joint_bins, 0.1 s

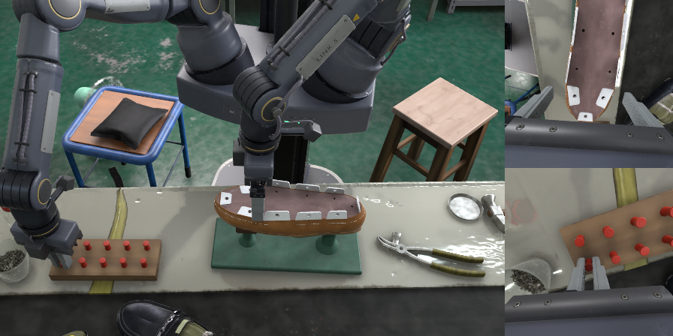R joints 18 61 6 67 -32 51 5, 586 -325 37, 0 0 -100, 0 100 0, 11. L joints -21 41 6 102 -29 51 -32, 432 39 182, 0 0 -100, 98 19 0, 110. Torso joints 477. Base. Camera 1009 159 886, -66 -15 -74, -23 97 0

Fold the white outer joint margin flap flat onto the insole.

128 128 128 128 128 128 128 0 132 129 127 127 127 126 124 255 128 128 128 128
